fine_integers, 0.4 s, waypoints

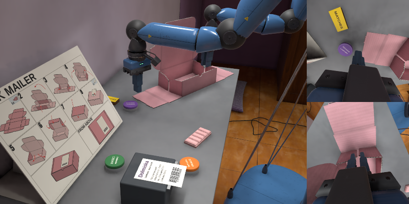R 475 -11 71, 2 4 -100, -98 21 -1, 16. L 558 380 68, 1 0 -100, -21 -98 0, 0. Base. Camera -116 1183 575, 53 -71 -47, -80 -60 1
47513,-1141,7131,-19499,24084,343,1570,55840,37969,6830,31225,-3313,107,0,0,0,0

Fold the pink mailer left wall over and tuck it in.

47113,-1200,5998,-19600,24202,388,1800,55796,37813,3306,31302,-3183,9,0,-2,3,0
